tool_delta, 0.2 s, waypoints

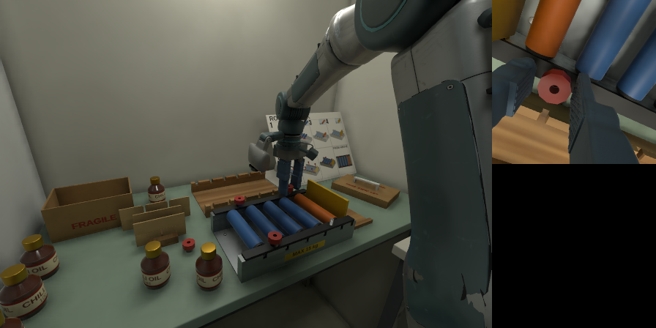R 125 301 599, 0 100 1, -80 1 -60, 38. Base. Camera 377, 1 34 94, 100 -3 0

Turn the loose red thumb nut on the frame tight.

R508497500500500441500 B500500500
